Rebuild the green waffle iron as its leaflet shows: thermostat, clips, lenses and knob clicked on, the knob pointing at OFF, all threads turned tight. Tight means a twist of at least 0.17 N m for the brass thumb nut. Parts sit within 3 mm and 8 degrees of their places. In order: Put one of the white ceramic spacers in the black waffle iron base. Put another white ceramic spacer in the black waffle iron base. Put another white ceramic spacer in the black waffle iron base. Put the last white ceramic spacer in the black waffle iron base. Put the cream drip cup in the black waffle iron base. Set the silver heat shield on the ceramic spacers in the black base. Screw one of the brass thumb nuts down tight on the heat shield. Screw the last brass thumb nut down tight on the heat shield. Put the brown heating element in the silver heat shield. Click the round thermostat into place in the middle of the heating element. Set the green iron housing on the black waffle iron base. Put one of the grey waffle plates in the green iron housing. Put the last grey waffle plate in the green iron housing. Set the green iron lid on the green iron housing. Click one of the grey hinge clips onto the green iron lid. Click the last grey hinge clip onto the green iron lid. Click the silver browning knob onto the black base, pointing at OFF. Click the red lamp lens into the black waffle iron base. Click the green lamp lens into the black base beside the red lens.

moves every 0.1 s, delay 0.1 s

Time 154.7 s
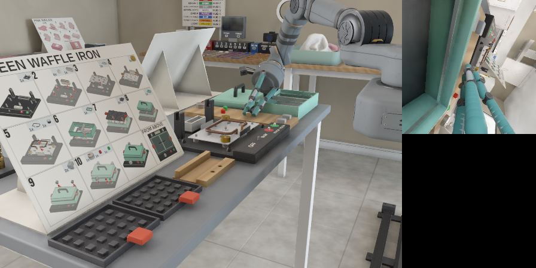C517 R539576560456548424563456436020e582498578

R501499498493499503500
R502494498
R503491497495499501500
R506491496498499500500
R511494493
R516497491501500500500
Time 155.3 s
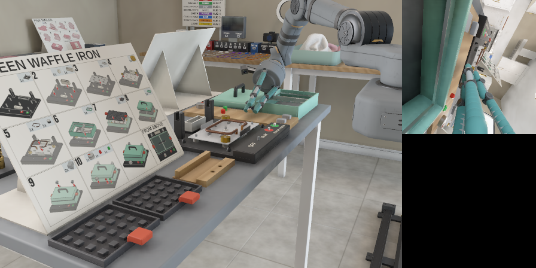C517 R541573559457543421565454439020e583497579

R517500491
R516502492
R510506495
R504508498
R501507500
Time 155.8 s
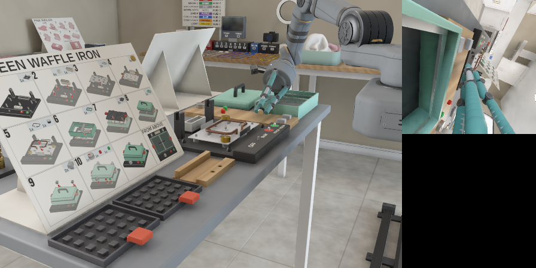C517 R548573555456544422565455438020e587493579

hold
hold
hold
hold
R500503500
